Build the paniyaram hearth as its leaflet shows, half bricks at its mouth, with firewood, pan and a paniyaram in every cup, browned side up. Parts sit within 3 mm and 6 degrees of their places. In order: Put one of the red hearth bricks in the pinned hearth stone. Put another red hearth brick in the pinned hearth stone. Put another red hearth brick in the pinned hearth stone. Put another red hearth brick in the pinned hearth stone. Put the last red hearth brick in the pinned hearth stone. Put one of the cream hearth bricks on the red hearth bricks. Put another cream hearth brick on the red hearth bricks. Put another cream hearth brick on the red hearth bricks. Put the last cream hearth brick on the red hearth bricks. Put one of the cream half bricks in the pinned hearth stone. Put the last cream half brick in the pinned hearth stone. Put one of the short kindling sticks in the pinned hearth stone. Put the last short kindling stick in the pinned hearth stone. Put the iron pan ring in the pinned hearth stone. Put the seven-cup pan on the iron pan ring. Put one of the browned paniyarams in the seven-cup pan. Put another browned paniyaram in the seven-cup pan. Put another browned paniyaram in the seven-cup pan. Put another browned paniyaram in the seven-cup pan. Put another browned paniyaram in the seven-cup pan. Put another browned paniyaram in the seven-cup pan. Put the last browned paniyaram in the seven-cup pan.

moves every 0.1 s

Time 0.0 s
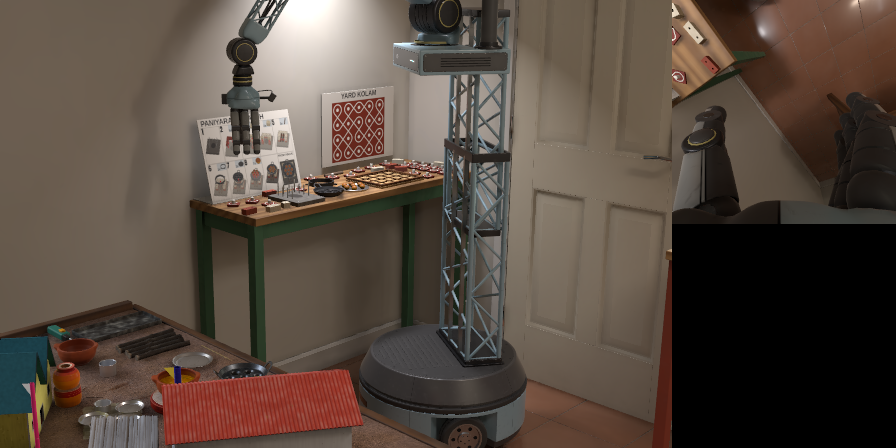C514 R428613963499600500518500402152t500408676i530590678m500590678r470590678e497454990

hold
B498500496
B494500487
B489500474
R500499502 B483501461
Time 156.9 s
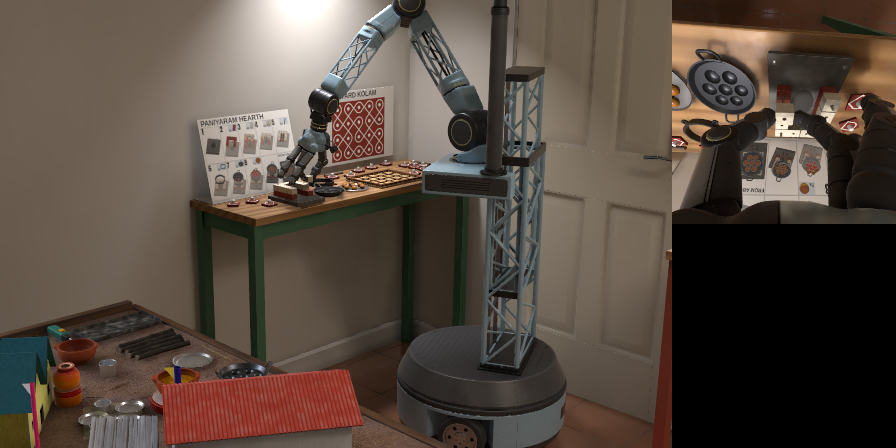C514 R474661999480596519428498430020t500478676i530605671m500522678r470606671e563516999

R500500500
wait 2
R501501501499501501500
R501502502498502501500
R500502502498502500500
R500503501
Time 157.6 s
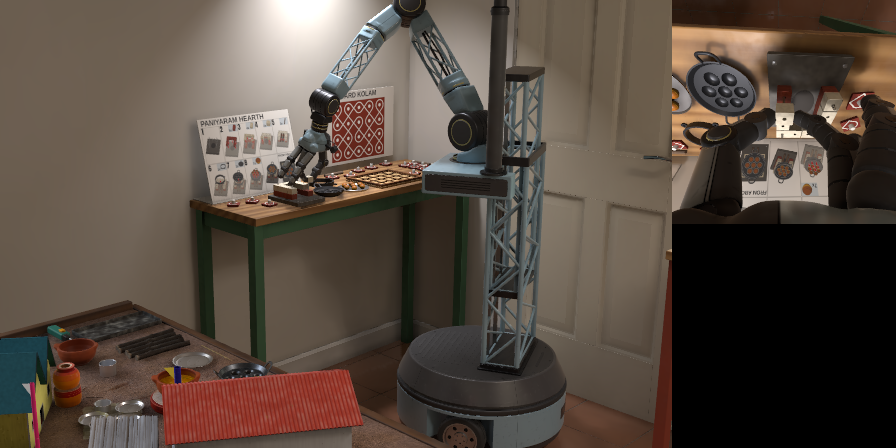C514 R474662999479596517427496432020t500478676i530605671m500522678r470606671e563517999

R500503500
R500503500
R500502500
hold
hold
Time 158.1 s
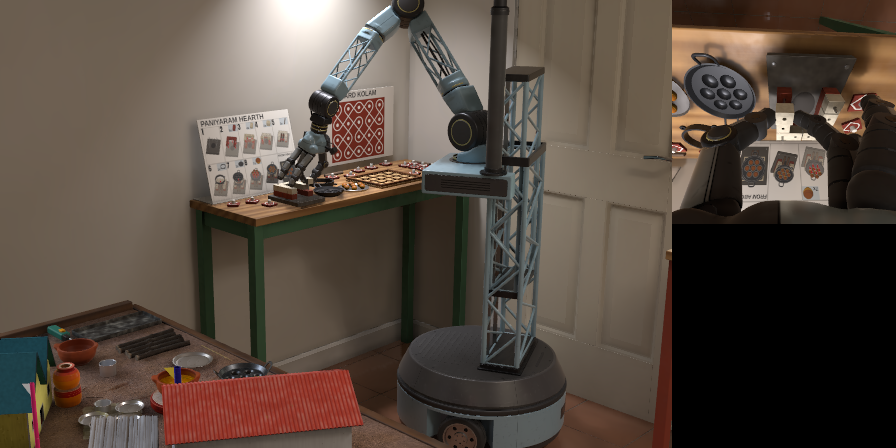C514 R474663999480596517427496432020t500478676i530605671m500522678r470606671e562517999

hold
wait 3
R500508500
R500515500
R501516500
R501512500501500500500
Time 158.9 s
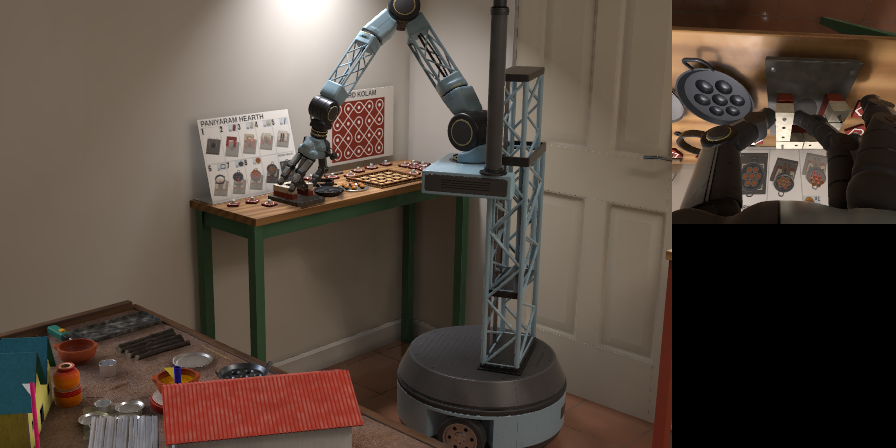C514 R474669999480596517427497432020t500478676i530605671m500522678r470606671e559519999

R501507500
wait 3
Rt500503499m500496499
Rt500501500m500499500
Rt500499500m500501500
hold
Rt500499500m500501500
Rt500499500m500501500
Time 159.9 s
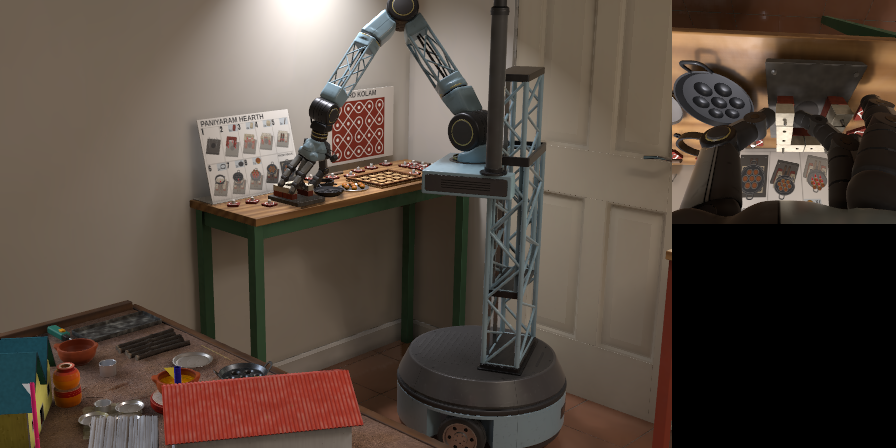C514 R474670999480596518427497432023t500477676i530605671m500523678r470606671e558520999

Rt500496500m500503500
hold
Rt500496500i500502499m500502500r500502499
Ri500510493r500510493
Ri500514490r500513490
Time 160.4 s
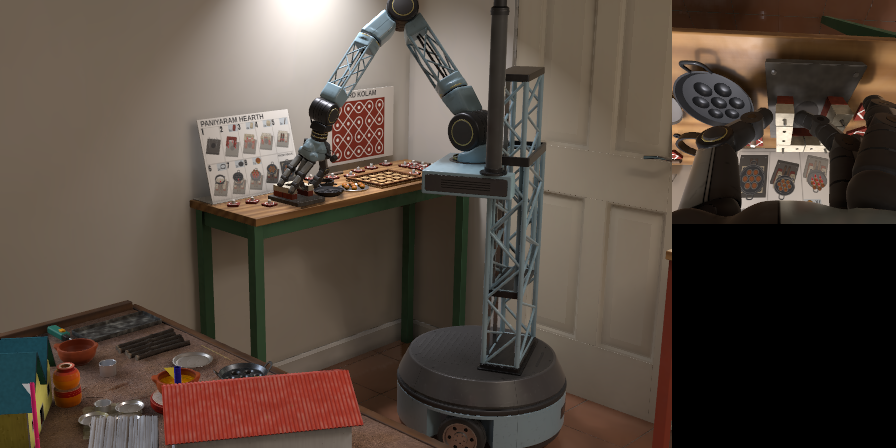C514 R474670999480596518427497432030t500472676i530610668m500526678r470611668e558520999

R500499500i500514490r500512491
R500497500i500510492r500510492
R500486501i500506495
R502476504t500498500i500504497m500502500r500504497e520489501
R511476520t500495500m500505500e529487506
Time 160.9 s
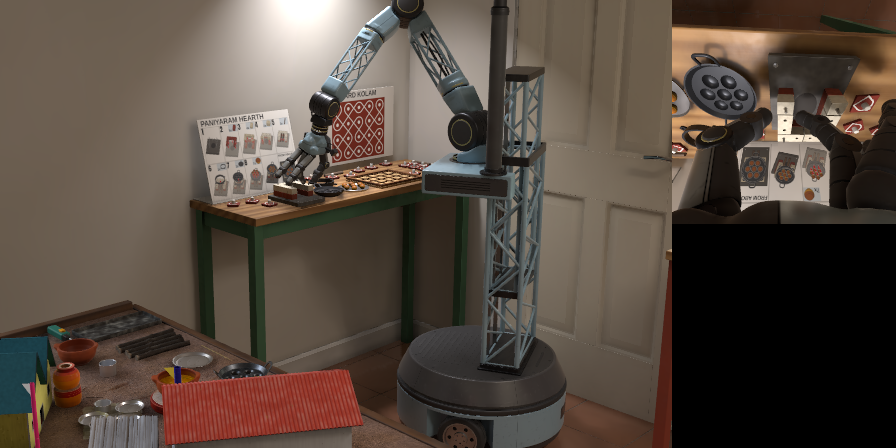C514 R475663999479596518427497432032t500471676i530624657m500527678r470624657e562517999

R519485537t500491500i500501499m500509500r500501499e533488510
R523496547t500489500m500511500e532491512
R524503550500499500500t500488500m500512500e528494513
R525506550t500488500i500504496m500512500r500503497e526496514
R525505550501500499500t500487500i500505496m500512500r500503497e525498514
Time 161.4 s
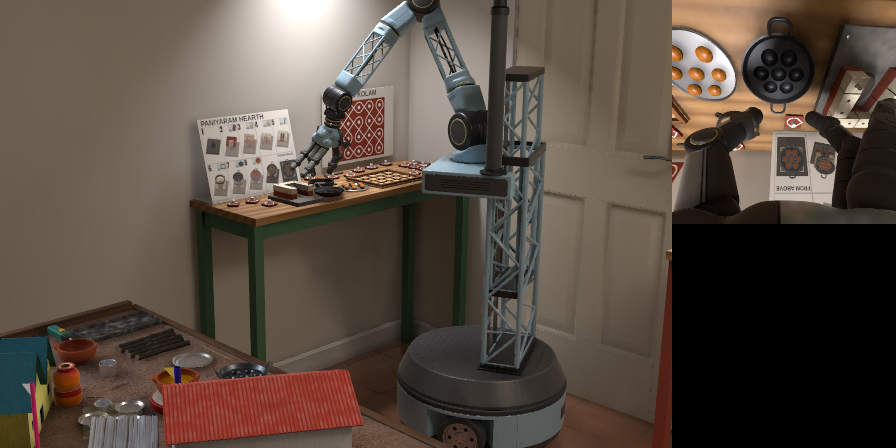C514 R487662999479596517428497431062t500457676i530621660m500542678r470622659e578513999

R526505550t500487500m500512500e524499514
R525506550t500487500m500512500e523500514
R524506550t500487500i500501499m500512500e523501515
R523506550t500487500m500512500e522503517
R520505551501499500500t500489500m500510500e520506519
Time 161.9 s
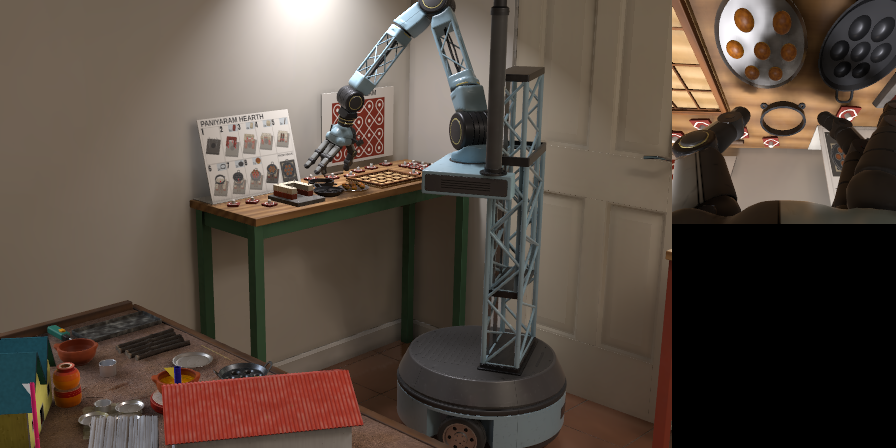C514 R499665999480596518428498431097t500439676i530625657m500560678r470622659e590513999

R516506553e518509522
R510507555e515513525
R506506556501500499500e512516527
R501506555e510519529
R497506555e507521529
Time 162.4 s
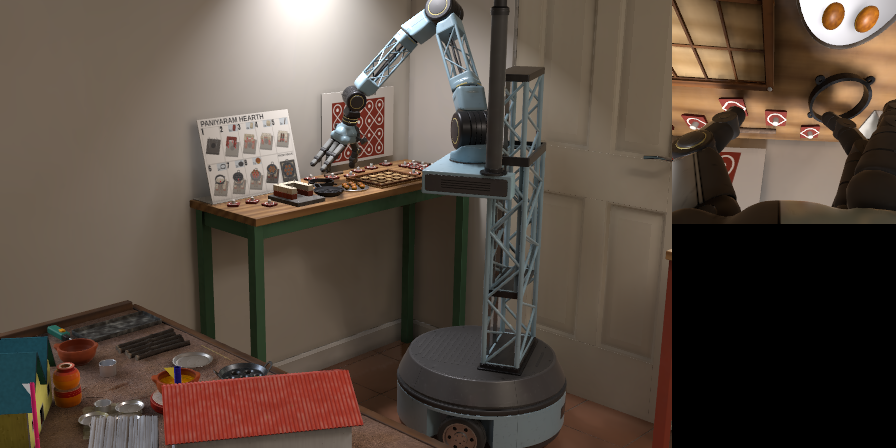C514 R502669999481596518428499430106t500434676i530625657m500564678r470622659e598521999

R494507555501500500500e505523529
R493506552e504523527
R494505543e503519521
R496503531e501513514
R498501516502500500500e500506506
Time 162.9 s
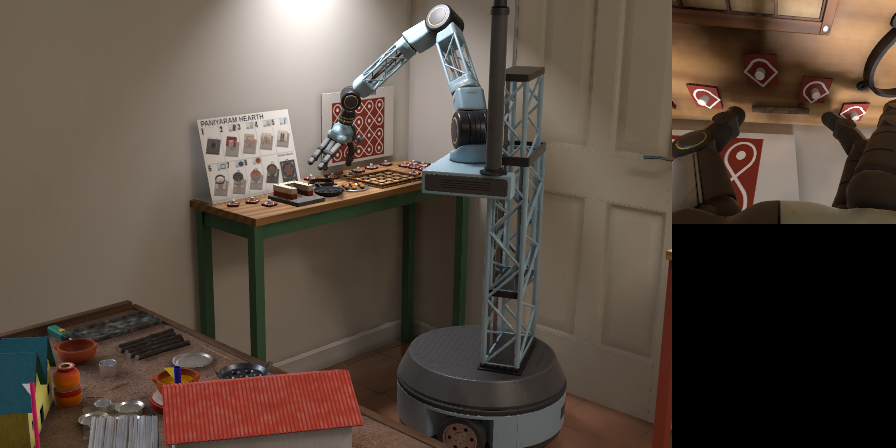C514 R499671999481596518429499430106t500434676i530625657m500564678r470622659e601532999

Re499501501
R500500500
hold
R500500500
hold
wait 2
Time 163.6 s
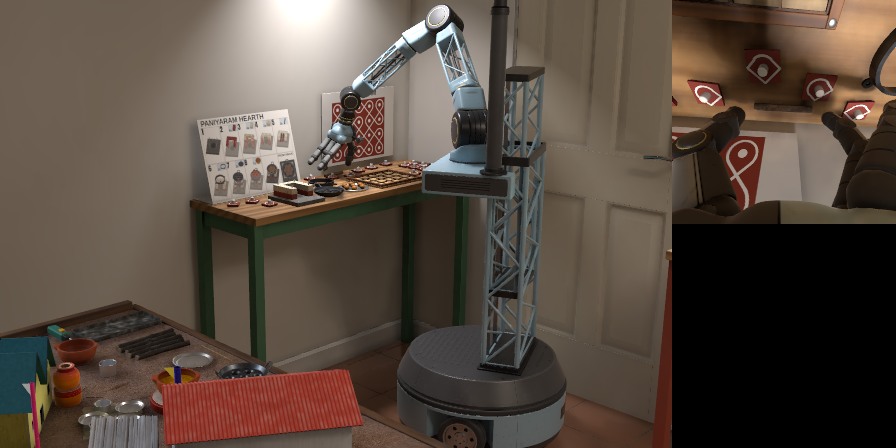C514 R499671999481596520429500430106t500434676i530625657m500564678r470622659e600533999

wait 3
R495506506501499502500
R491513511502498503500
R492519509502498502500
R496519503t500504500m500499500r500503497
R499512500t500507500m500496500
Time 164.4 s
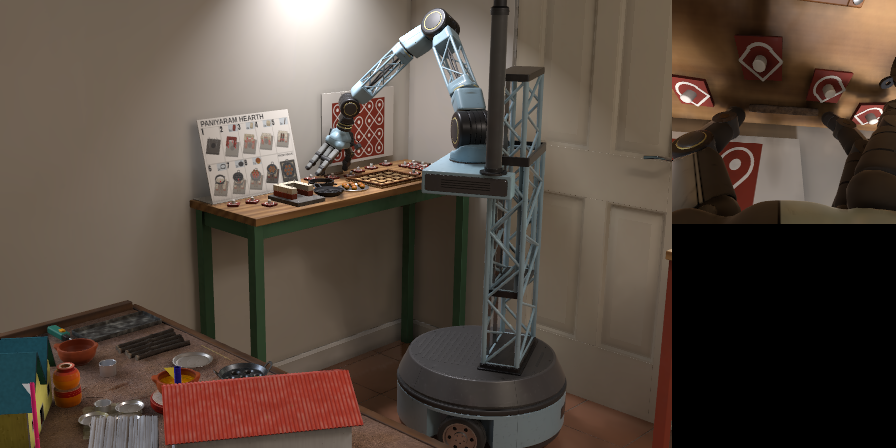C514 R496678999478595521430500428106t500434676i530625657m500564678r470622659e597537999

hold
R501501500t500503500m500495500r500503497
Rm500495500
Rm500495500
Rt500502500m500494500
Rt500503500
Rt500500499m500499501
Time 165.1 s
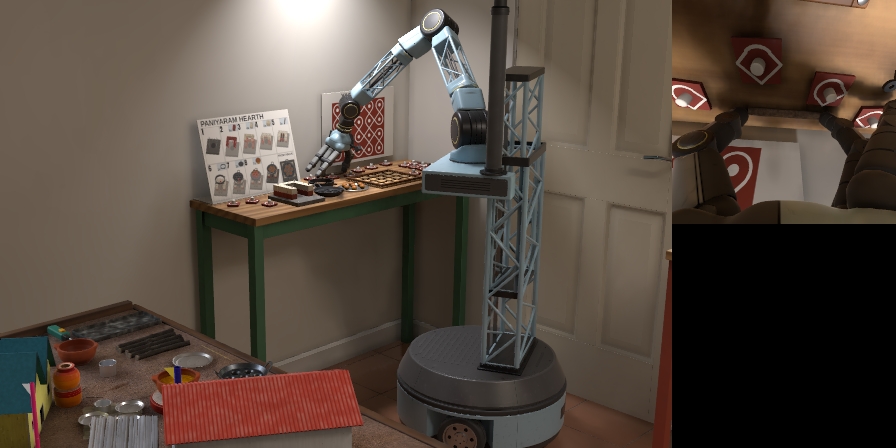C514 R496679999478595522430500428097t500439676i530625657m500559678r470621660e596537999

Rt500502500i500498502m500495501r500503497
Rt500503500i500494505m500493500r500499501
Ri500493506r500497503
Ri500493506m500493500r500496503
Rt500504500i500492506m500493500r500496503
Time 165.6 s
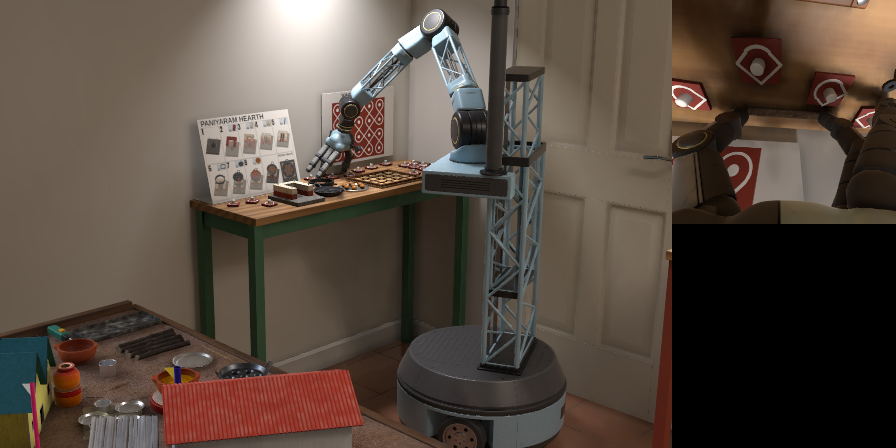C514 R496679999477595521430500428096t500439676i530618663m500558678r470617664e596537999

Rr500497503
Ri500496503r500495503
Ri500496503r500496503
Rt500504500i500496503r500499501
R500499500i500497502
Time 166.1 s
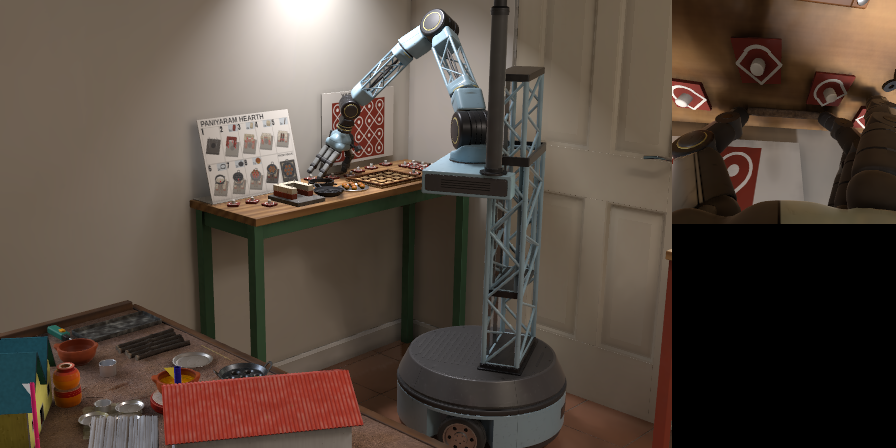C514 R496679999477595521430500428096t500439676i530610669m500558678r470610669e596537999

R500488499
R499476495500499500500
R495473477500492500500e511487490
R490480457500484500500e510489491
R486487445500479500500i500499500e505491492
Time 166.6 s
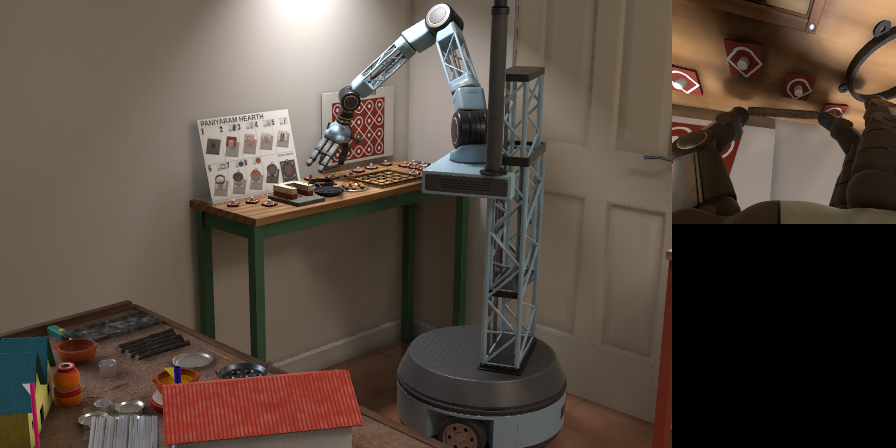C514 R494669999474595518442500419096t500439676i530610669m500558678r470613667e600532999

R485490441500478500500e502494494
R485493440500477500500i500498501e500497497
R485494440499477500500i500497502e498500499
R485493440499477500500e497502501
R485493440499477500500e495504503
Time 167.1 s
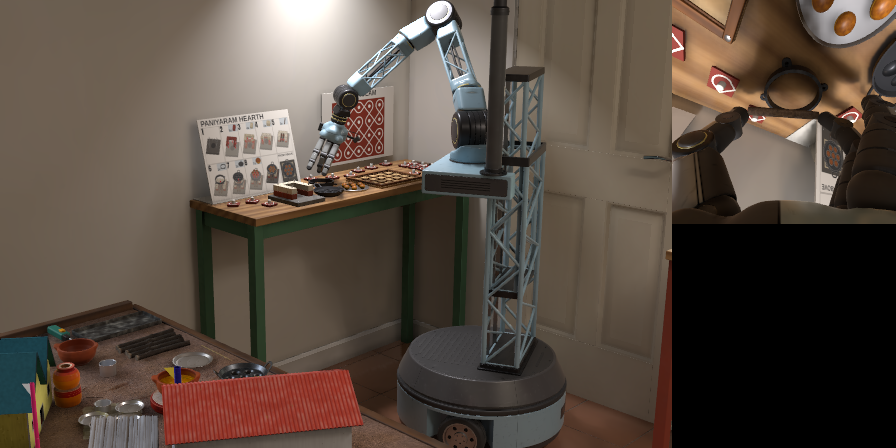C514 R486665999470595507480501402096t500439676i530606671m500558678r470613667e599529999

R485493440499477500500e492506505
R485494440499478500500e489509506
R485494439499478500500e486511507
R485494440499477500500e483512508
R484493440499477500500e479513508
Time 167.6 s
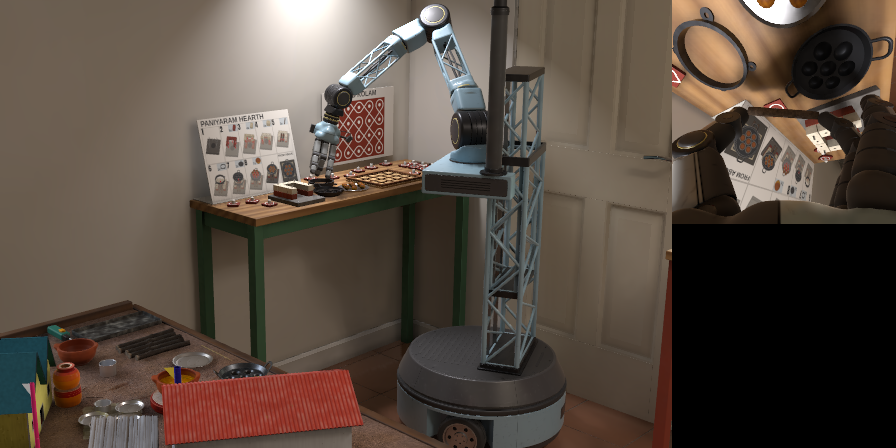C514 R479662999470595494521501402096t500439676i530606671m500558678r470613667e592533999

R485494441499478500500e476515507
R484493440500478500500e473516506
R484493440499477500500
R484493441499477500500
R485496443499479500500
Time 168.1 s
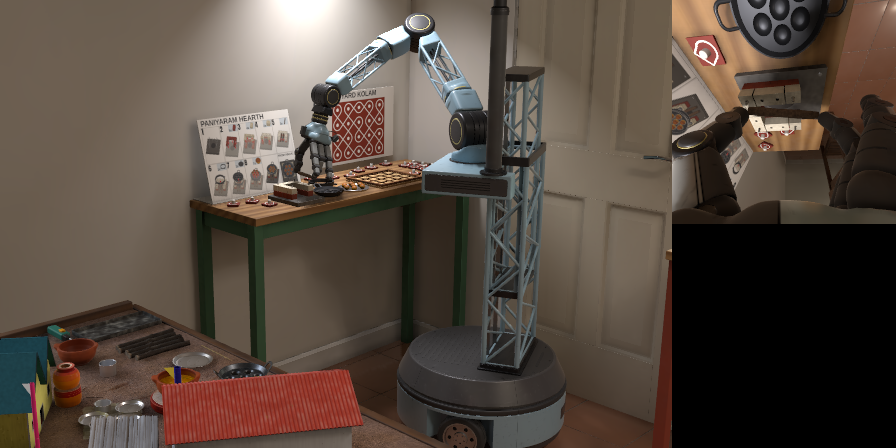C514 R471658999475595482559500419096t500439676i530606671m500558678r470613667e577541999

R488509453499483500500
R492523468500488500500e468521500
R497530485
R499526494499498501500
R501516499
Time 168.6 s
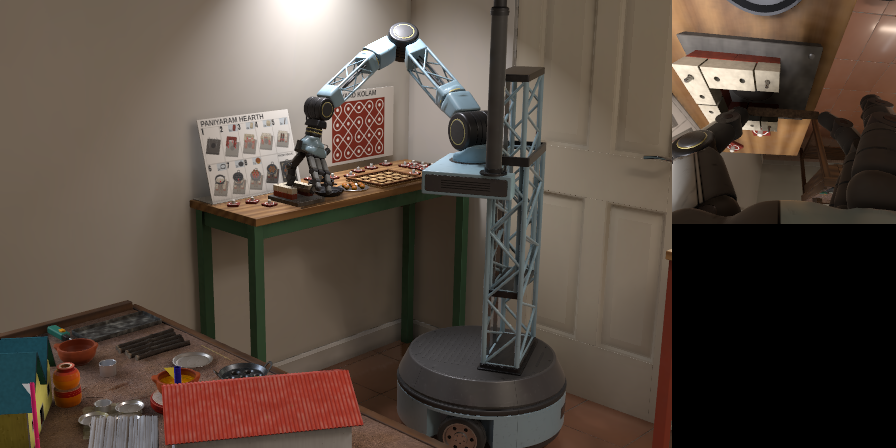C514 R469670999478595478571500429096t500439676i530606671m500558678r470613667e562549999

hold
hold
hold
hold
R500505501
R500510501501501500500
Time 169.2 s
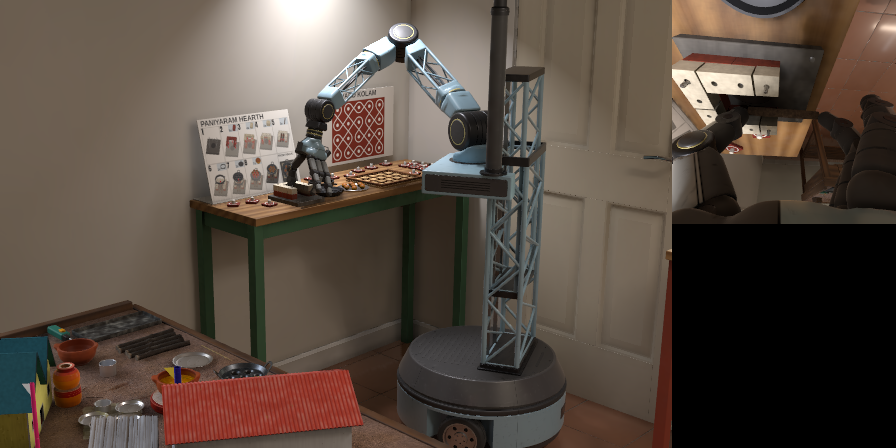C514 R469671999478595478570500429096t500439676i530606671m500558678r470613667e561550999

R500513501
R500511500t500503500m500495500
Rt500501500m500498500r500501500
Rt500499500m500501500r500501500
hold
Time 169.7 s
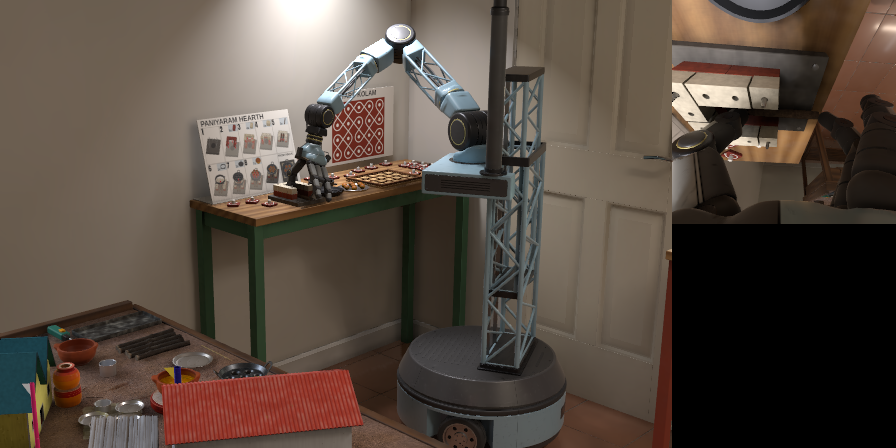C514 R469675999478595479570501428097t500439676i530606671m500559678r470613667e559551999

Rt500499500m500501500
Rt500498500m500501500r500499501
Rt500496500m500503500
Ri500501499m500504500r500501499
Rt500498500i500510493m500503500r500506495
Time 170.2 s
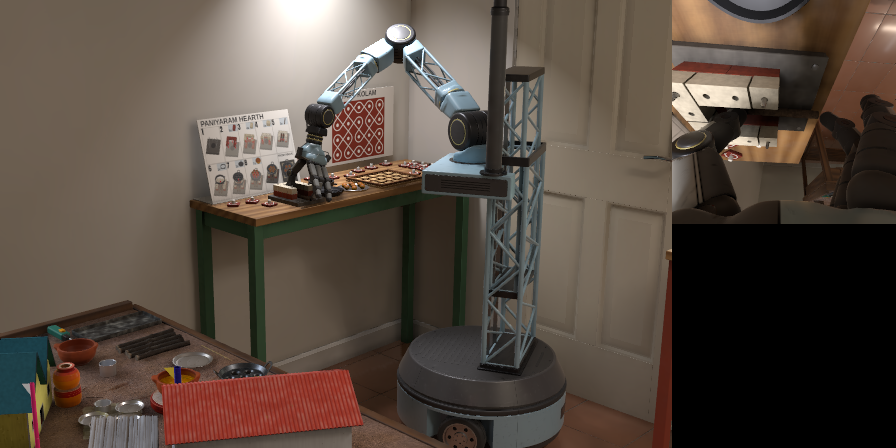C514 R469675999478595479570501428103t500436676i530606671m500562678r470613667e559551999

Ri500514490r500509493
Ri500514490r500510492
Ri500511492r500507494
R500499500501500500500i500507495
R500497499503500503500r500502498
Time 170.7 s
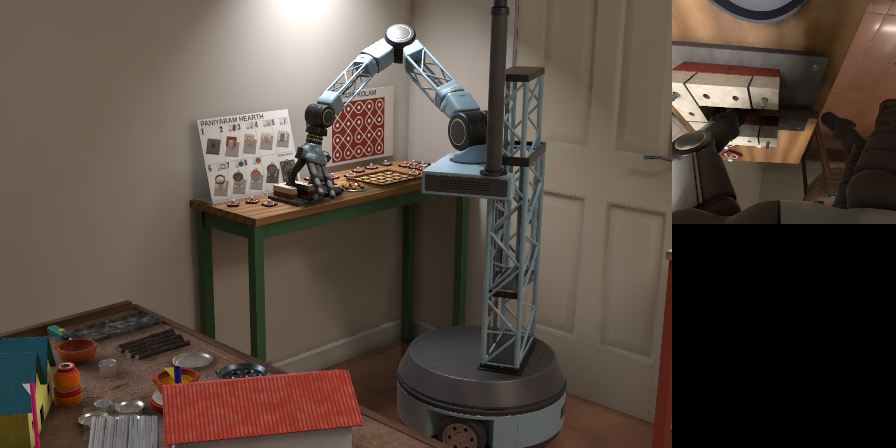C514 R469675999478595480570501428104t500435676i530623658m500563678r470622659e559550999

R501495497506500506500i500501499r500503497
R502494496508500507500i500502498
R502494497509500507500r500504496e499471472
R502494498508500507500
R502494497507500507500
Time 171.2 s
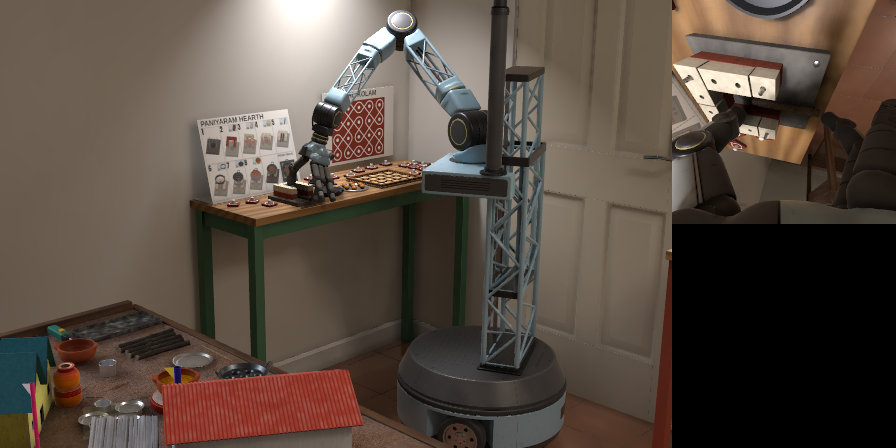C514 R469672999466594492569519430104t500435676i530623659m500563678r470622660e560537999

R502497497505500505500
R501499499r500503497
hold
Rt500502500i500502498m500498500
Rt500505500m500494500
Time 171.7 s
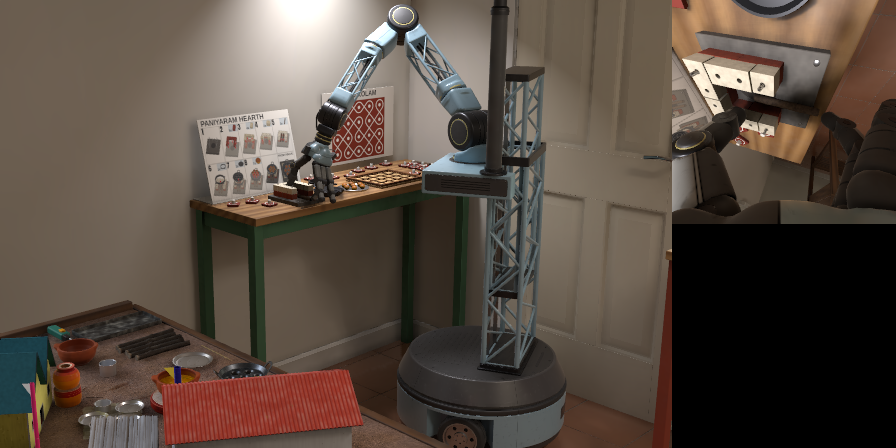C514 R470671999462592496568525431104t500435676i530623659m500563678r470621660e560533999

hold
Rm500494500
Rm500494500
Rt500502500
Rt500502500
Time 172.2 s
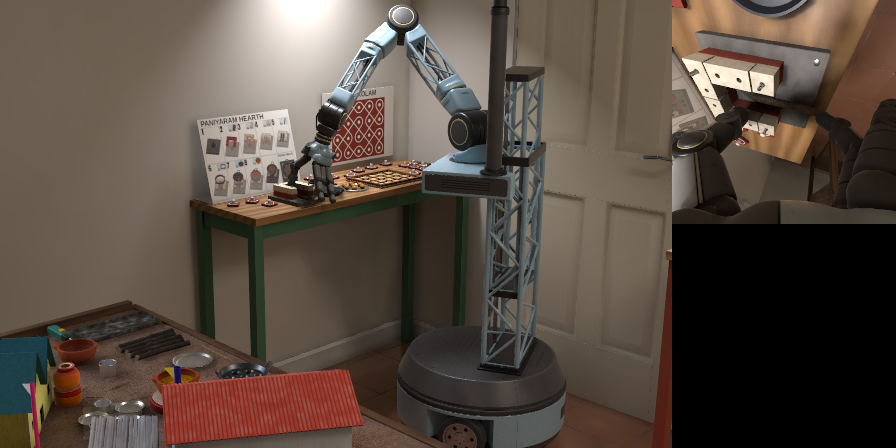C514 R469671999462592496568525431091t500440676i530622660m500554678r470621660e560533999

Rt500503500
Rt500504500
Rt500500501m500498500
Rt500503500i500500499m500493500r500502498
Rt500501500i500503497m500500501r500504496
Ri500503497m500498501r500504496
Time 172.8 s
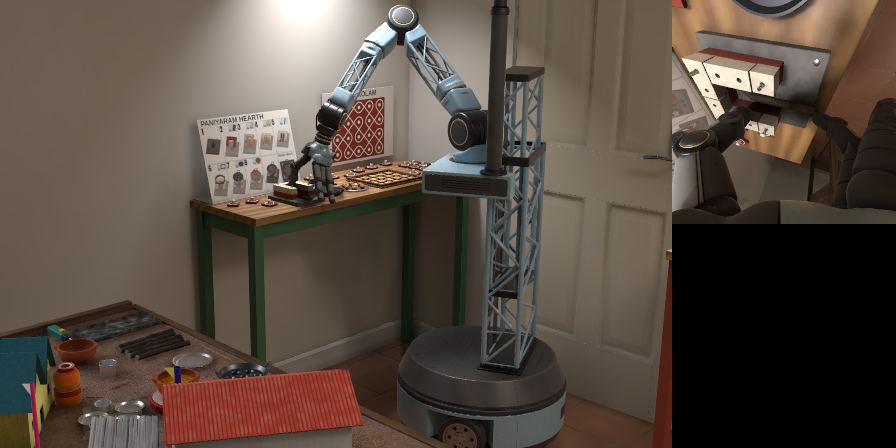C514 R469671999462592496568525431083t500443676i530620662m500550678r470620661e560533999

Rt500502500i500503497m500503500
Ri500503497
hold
Ri500503497
Ri500506494m500501500
hold
Ri500507494
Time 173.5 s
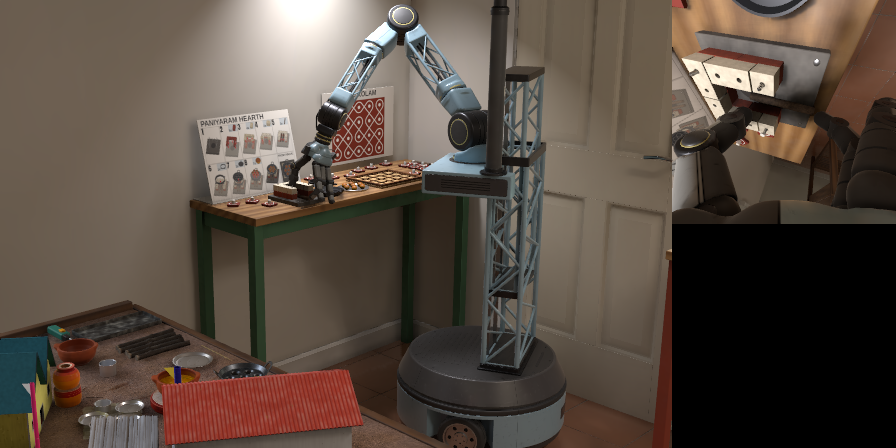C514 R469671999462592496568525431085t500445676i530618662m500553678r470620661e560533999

hold
Ri500503497
R499501503i500503497
R497502505
R494502508i500503497
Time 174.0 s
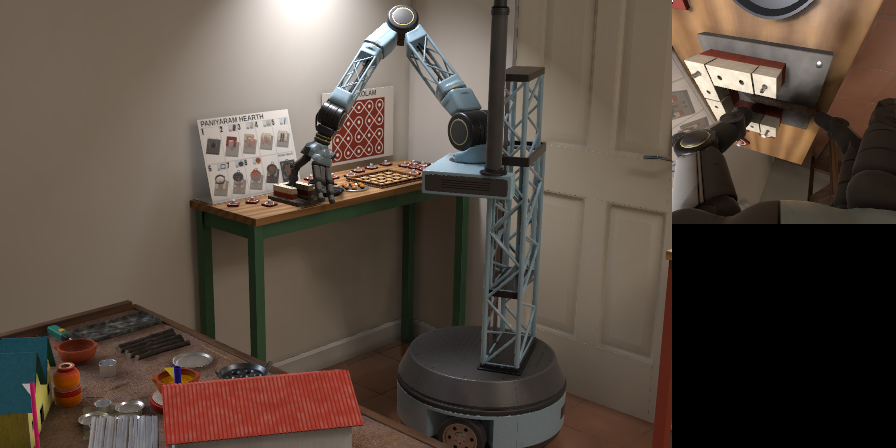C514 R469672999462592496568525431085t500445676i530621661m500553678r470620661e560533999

R493501508i500505496
R494500507
R496500505
R497500503i500501499m500496500
Rm500494500
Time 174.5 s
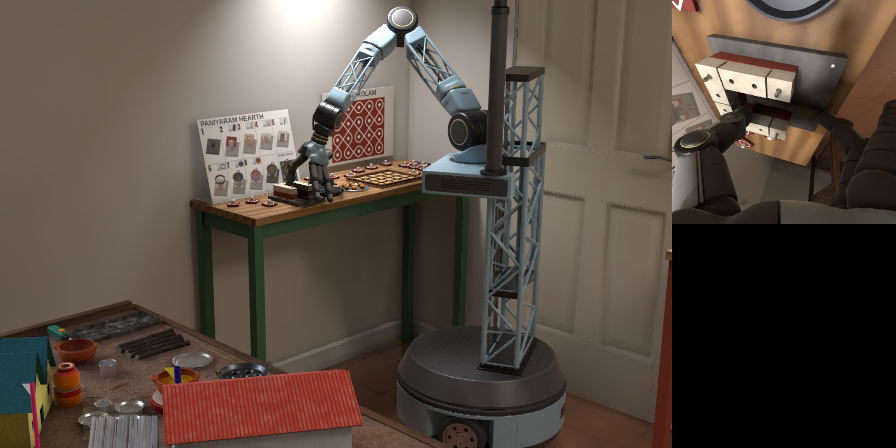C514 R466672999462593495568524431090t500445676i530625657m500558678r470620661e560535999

Rm500492500
Rm500491500
Rm500490500
Rm500489500
Rm500488500
Rm500487500
Rm500486500
R498501503m500485500
R497501503m500484500
R497500504m500483500
Rm500482500
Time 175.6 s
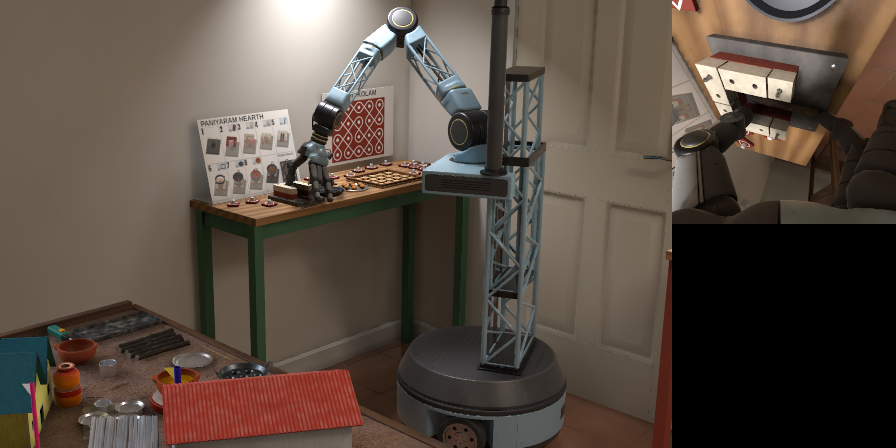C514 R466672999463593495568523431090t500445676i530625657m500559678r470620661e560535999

Rm500480500
Rm500479499
Rm500478499
Rm500480499
Rm500505500
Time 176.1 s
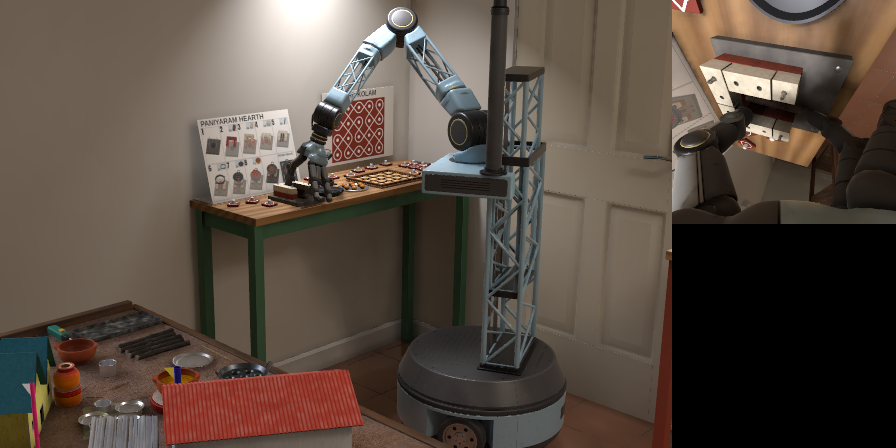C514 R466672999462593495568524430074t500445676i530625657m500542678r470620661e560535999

Rm500508501
Rm500510500
R500500499m500508500
R500500499
R501500499t500499500
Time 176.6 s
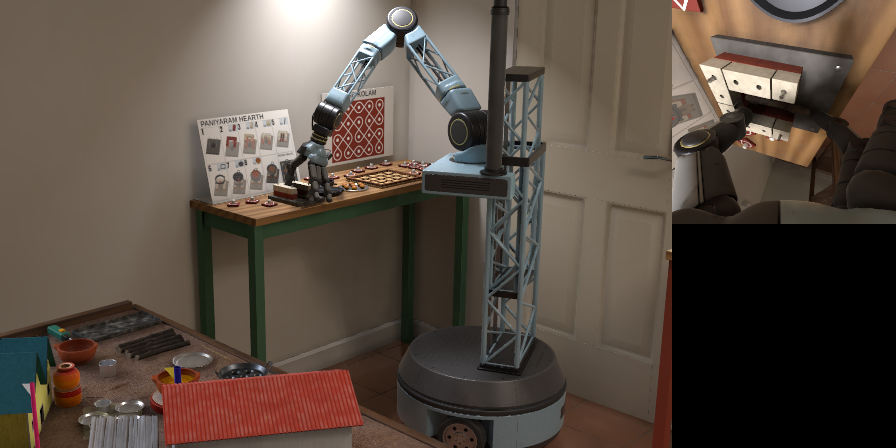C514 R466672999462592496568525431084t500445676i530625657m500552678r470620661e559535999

R503498497t500498500m500503500
R506494494t500502500m500498500
R505484494t500505500m500494500
R504476496500502499500t500509500m500490500e513488495
R502481497499511498500t500511500m500488500e506488489
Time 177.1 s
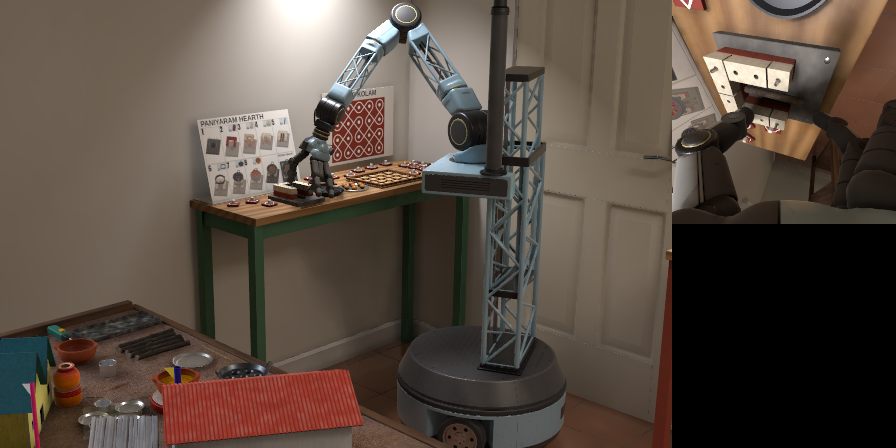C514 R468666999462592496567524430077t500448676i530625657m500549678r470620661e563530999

R501492497499521496500t500512500m500488500e495490482
R500498496498527495500t500512500m500488500
R501499497497528495500t500512500m500488500
R501499498496528495500t500512500m500488500
R500499498496528495500t500512500m500488500
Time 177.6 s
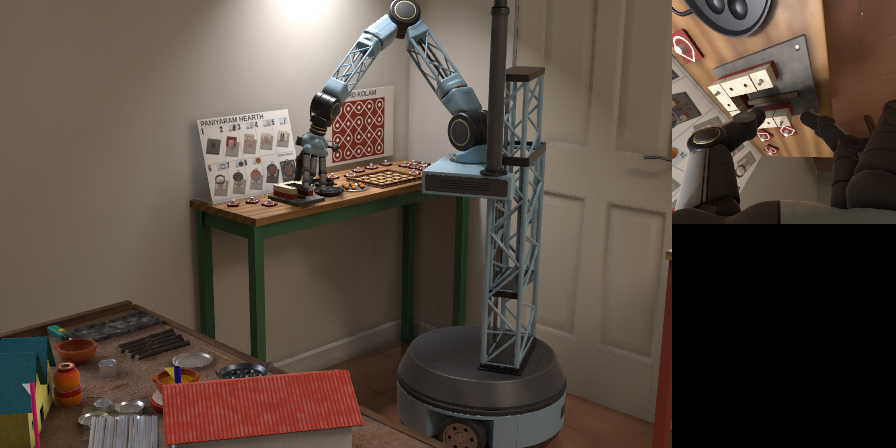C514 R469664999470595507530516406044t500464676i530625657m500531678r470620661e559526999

R501499498496528496500t500513500m500489500e489499488
R502499497496528496500t500503499m500497499r500504496
R502500498495528497500t500505498i500495504m500494498r500501499
R501500498495528497500t500502500i500500499m500498500r500505495
R501500498495528498500t500501500i500501499m500501500r500506495e495500493
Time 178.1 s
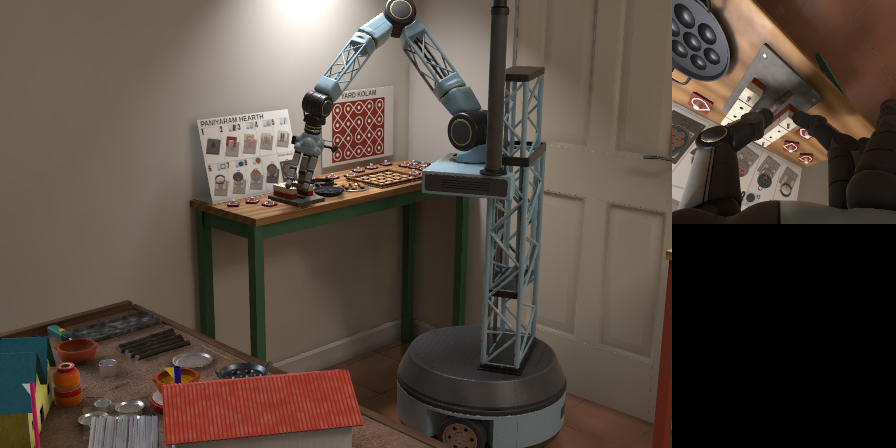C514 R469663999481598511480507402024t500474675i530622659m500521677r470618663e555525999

R501501498495528499500t500502500i500500501m500498500r500504496
R501501498494528499500t500500501i500502499m500500501r500505495
R502500498494527500500m500501500
R502502498495525501500t500503499i500499500m500497499r500504497e499497495
R502505498496521501500t500501500i500501499m500499500r500506495
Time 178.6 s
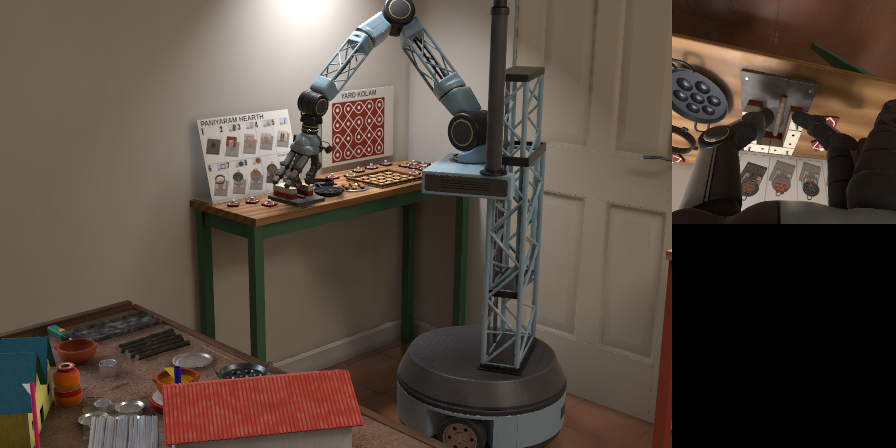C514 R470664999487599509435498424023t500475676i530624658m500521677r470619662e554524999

R502512497497512500500t500502499i500501499m500499500r500505495
R501517499499504500500t500503499i500496503m500496499r500499500
R501513500t500504499i500493506r500495504
Ri500493506r500495504
Rt500499501i500504497m500503502r500507494
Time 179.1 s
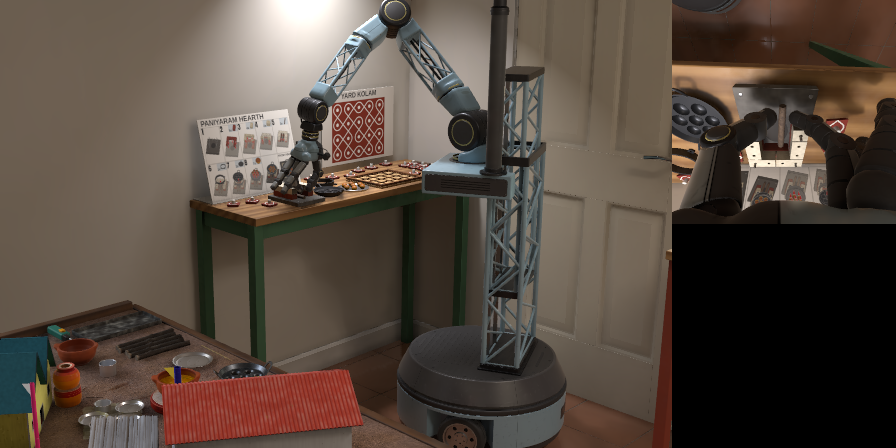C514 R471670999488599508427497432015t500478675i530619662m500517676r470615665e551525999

Rt500499501m500504502r500511490
Rr500511490
Rr500505496
Rr500505496
hold
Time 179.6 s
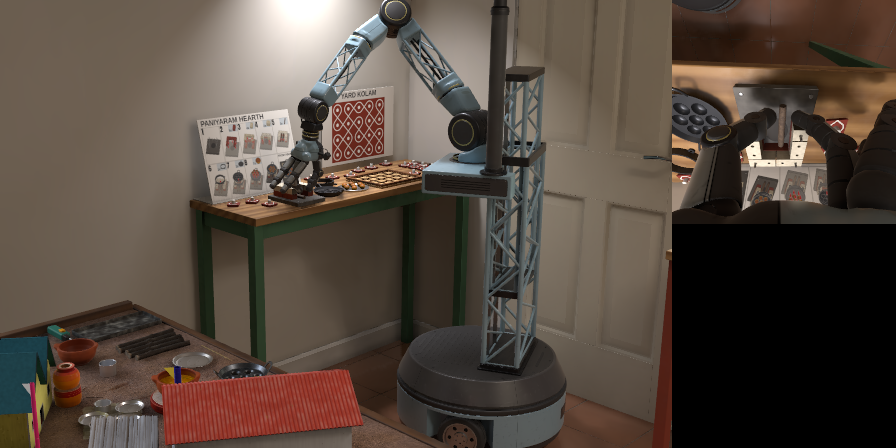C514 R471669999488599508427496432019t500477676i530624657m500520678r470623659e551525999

Rr500502498
hold
R500501500t500501500m500498500r500501499
R498506502
R496511504t500503499i500498502m500495498r500499500
R497513503t500501500i500500499m500499500r500502498
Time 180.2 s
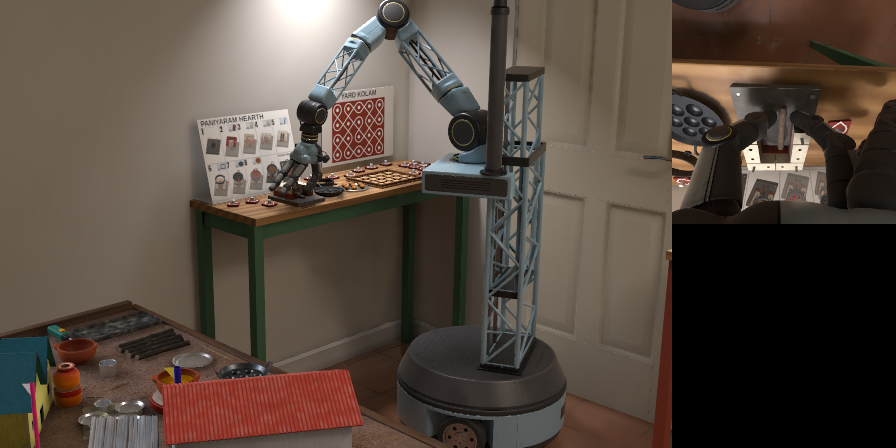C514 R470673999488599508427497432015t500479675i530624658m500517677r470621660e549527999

R499511501m500499500
R500506500t500502500i500499501m500497500r500502498
R500502500t500500501i500503497m500500501r500504496
Rt500501500m500499500
Rt500503499i500501499m500497499r500502498
Rt500503499i500499501m500496498r500500499
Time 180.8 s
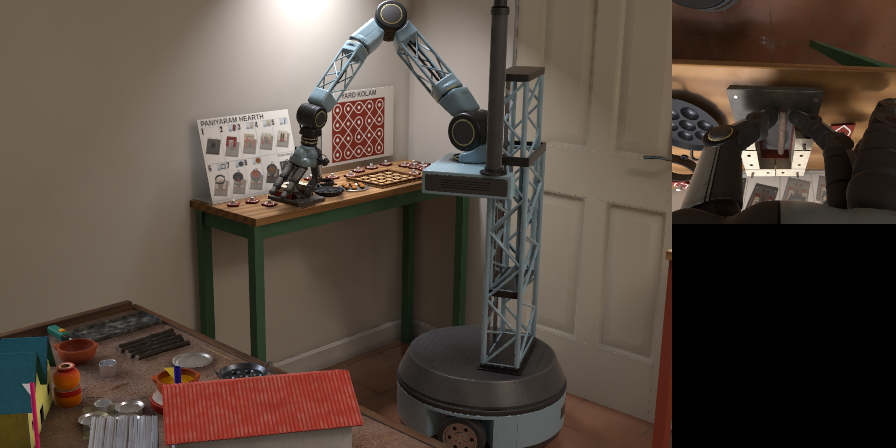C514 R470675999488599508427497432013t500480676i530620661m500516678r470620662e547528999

Ri500498501r500499501
Ri500498501r500499500
Ri500498501m500499500r500501499
Ri500494504
Ri500494505r500496503
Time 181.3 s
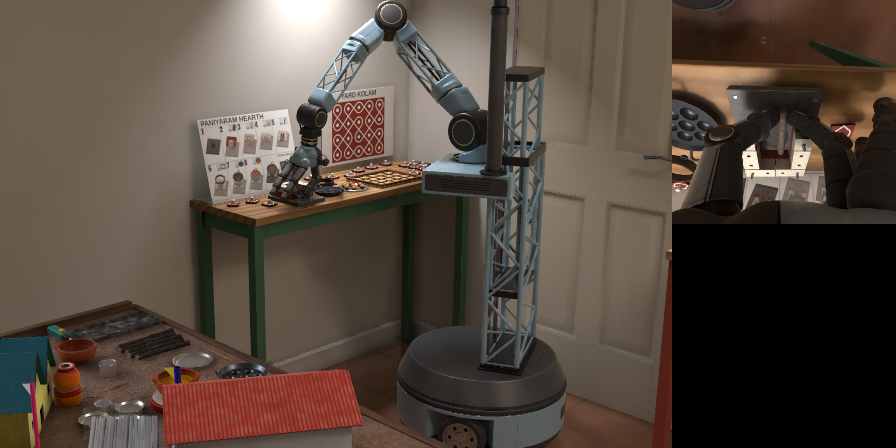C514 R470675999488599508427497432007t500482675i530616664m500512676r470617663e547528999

Ri500494504
Rt500501500
Ri500499501m500499500
Ri500499500r500498501
Ri500499500
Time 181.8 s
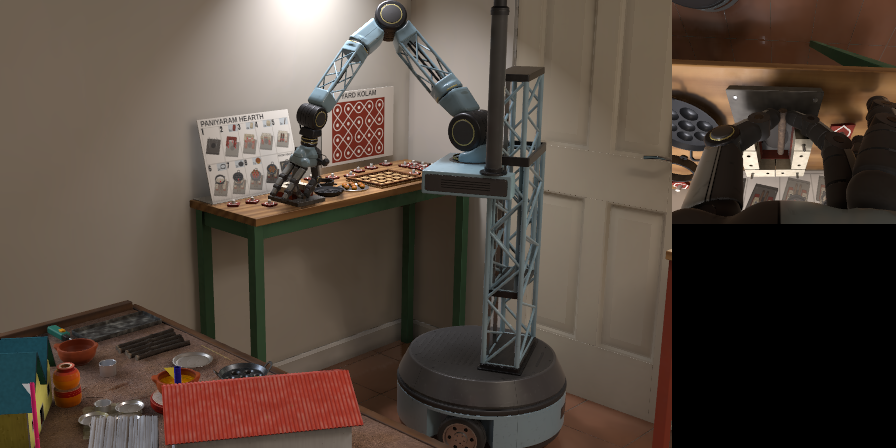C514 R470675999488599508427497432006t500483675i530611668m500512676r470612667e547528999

Rt500501500i500499500
Rr500499500
Rm500499500
hold
hold
Rt500501500
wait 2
Rm500499500
hold
R500500499
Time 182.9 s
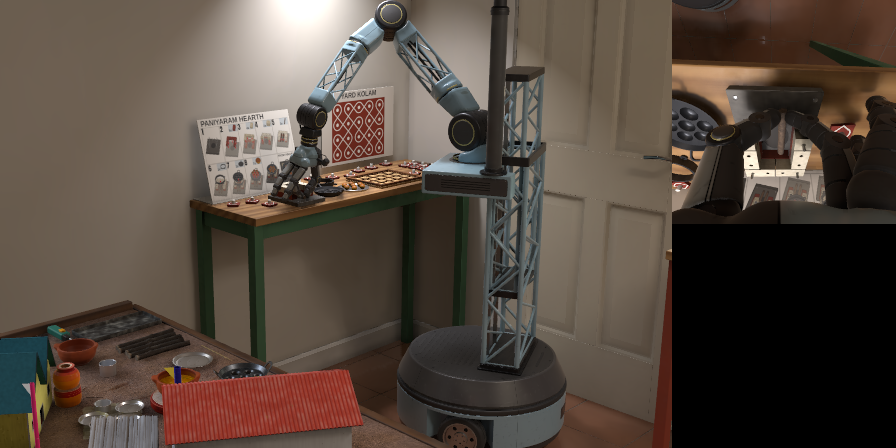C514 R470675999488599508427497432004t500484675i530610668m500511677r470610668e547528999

R501500498t500501500
R502500497
R503500497
R503500496m500498500
R503500496t500501500
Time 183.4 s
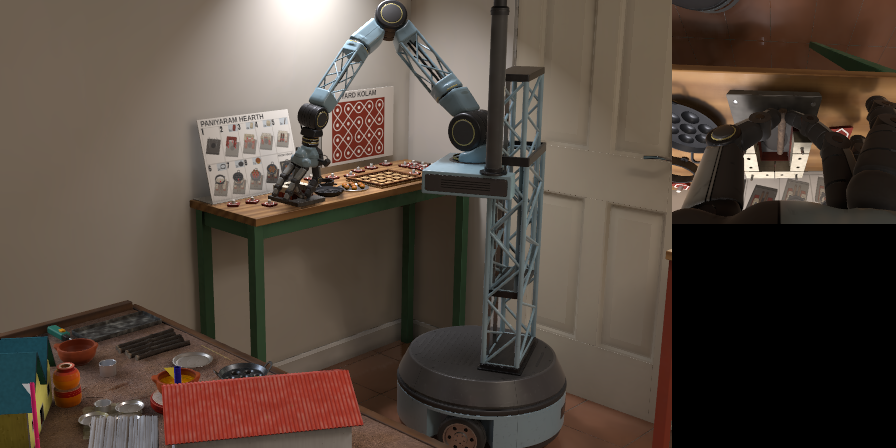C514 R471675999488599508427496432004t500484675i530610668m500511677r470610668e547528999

hold
R501500499t500502500
Rm500498499
hold
hold
Rt500502499
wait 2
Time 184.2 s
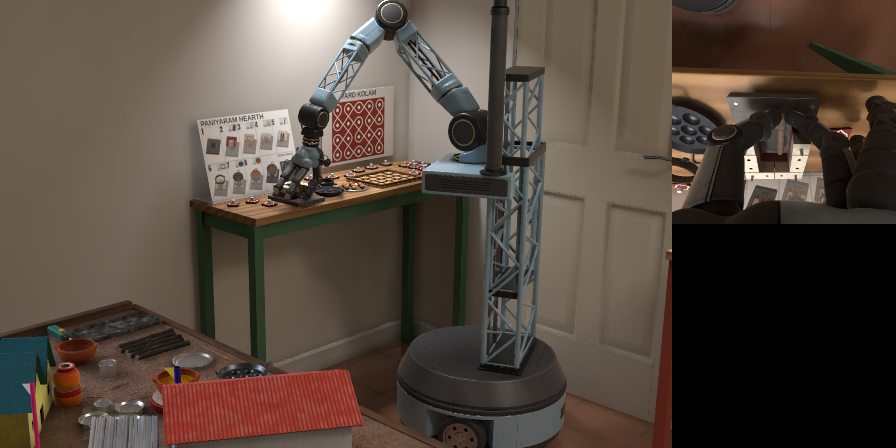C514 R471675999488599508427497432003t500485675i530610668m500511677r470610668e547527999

Rt500501500m500499500
Rt500499500m500499500
Rm500501500
Rt500499500
Rt500498500m500502500
Rt500498500m500502500
Rt500495500m500504500
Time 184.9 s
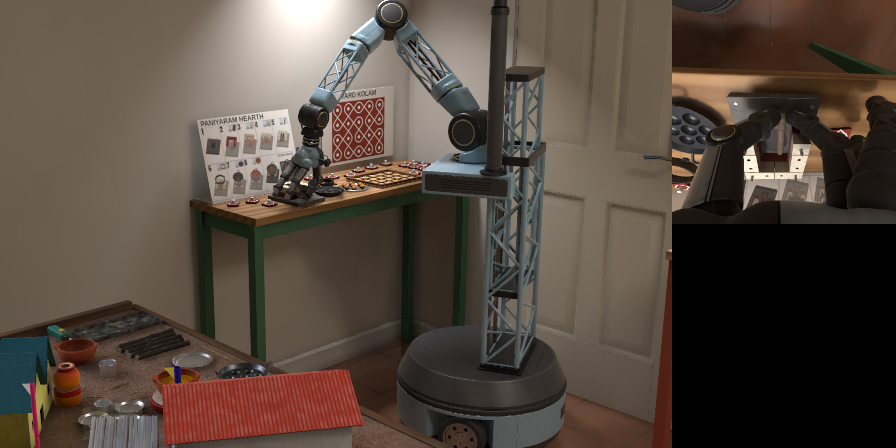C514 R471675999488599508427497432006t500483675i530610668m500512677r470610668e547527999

Rt500494500
hold
Rt500495501
hold
hold
Rt500493501i500507495m500506501r500507495
